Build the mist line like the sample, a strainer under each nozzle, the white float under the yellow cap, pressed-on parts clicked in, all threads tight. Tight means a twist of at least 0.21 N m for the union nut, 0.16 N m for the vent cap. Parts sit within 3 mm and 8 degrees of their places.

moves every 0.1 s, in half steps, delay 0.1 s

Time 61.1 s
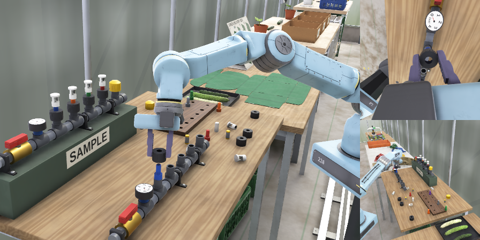C522 R497611464498591459400501508032e568558526

R498500500
hold
hold
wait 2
R500512500500500502500
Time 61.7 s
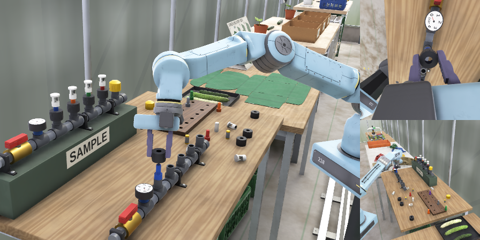C522 R497611464497591460400501508032e568559526

R502526500
R502536500e492512512
R500540500
R498538500
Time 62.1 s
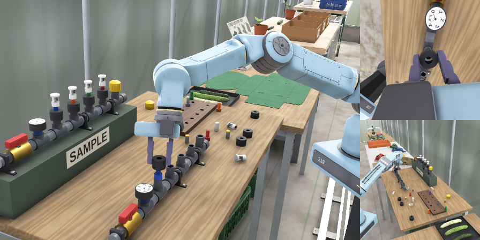C522 R497618464497591459400500508032e567561528

R500534500
R500528500
R500518500
R500508500
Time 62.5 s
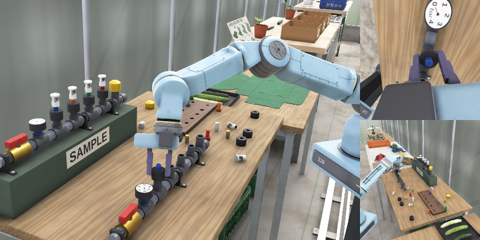C522 R497624463497591459400500508032e566563528

hold
hold
R498502496500526500500
R498502492500552500500
R496502490500566500500e527448477
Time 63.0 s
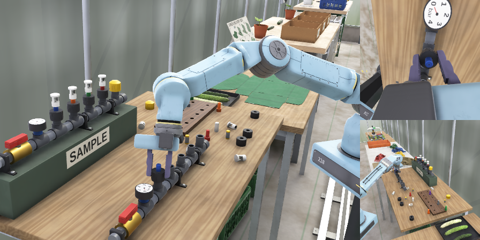C522 R497624463491591460402500521032e567559528

R494502492500572500500e534446451
R492502492502576500500e540454436
R492502494502576500500e537470433
R490502494500580500500
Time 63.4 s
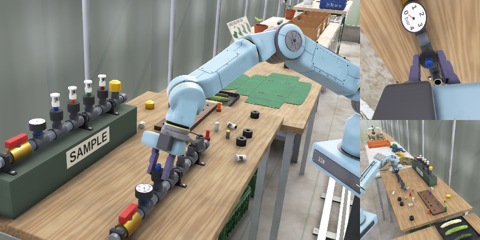C522 R495624461474591469423500564032e573551519

R488502496500584500500
R488502498500586500500
R488502500500588500500
R488502502500586498500
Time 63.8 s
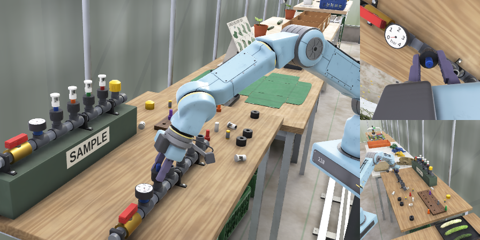C522 R493624461460591490475500597032e581550503

R488502504500586498500
R490502506500580500500
R492502506500566502500
R494502504500548500500
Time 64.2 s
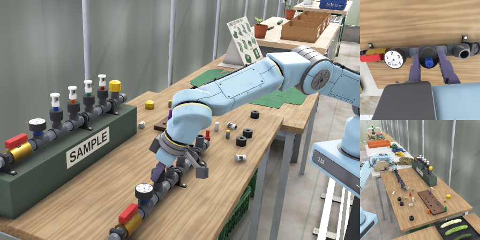C522 R490624462463591516538499593032e581564490

R498502502500526500500
hold
hold
R500502500500500500514
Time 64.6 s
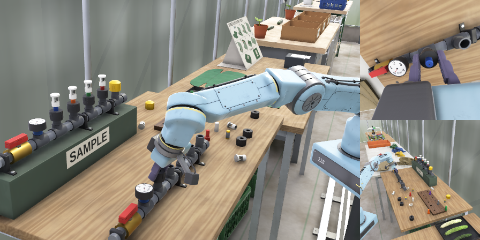C522 R490624462467591524558499582032e579574489

hold
hold
hold
R500500498500492500500
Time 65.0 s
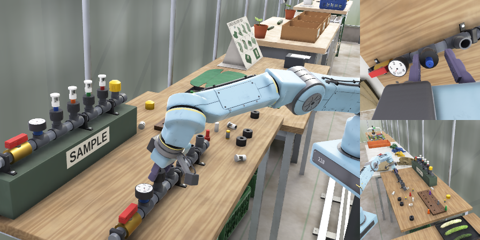C522 R490625462467591524558500582046e579574489

R502500492498468498500
R506500488498444496500
R510498490498424496500
R514500491500414496500
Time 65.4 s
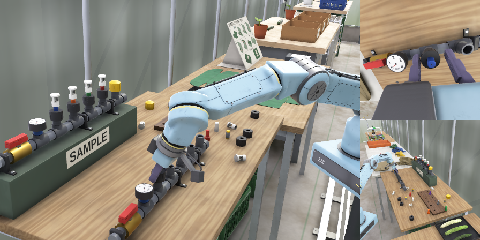C522 R490625461463592512530499595046e581561492

R518498495500412496500
R518500497500412494500
R516500503500412494500
R514500505502414496500
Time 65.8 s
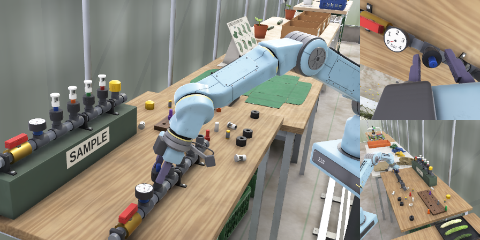C522 R494625460465593490472500596046e580553501

R514498507502416500500
R512500510500416500500
R510500512498420498500
R509502514500422500500e464536551
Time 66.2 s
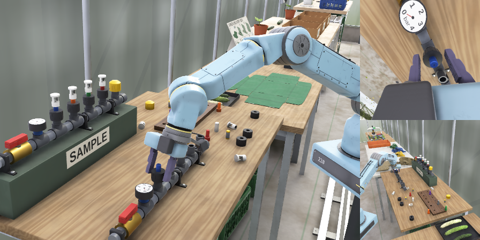C522 R497625461482594471415500553046e572554518

R507500514500422500500e469544537
R503500514498426500500
R502502512498428500500
R498502512500432500500
